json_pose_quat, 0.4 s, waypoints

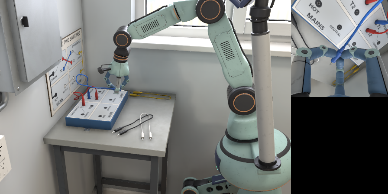R 500 -27 921, 19 -9 -98, 29 -95 14, 9, tips 0 -16 132, 9 7 131, -9 6 131. Base. Camera 167 1156 1465, 15 -89 -43, -99 -17 1
{"arm": {"position": [0.500, -0.027, 0.921], "rotation": [0.058, 0.983, 0.153, 0.086], "gripper": 0.009, "thumb": [0.000, -0.016, 0.132], "index": [0.009, 0.007, 0.131], "middle": [-0.009, 0.006, 0.131]}, "base": [0.000, 0.000, 0.000]}

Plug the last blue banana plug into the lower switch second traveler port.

{"arm": {"position": [0.560, -0.014, 0.943], "rotation": [-0.128, 0.949, 0.214, 0.194], "gripper": 0.000, "thumb": [0.000, -0.006, 0.125], "index": [0.007, -0.001, 0.127], "middle": [-0.007, -0.003, 0.127]}}
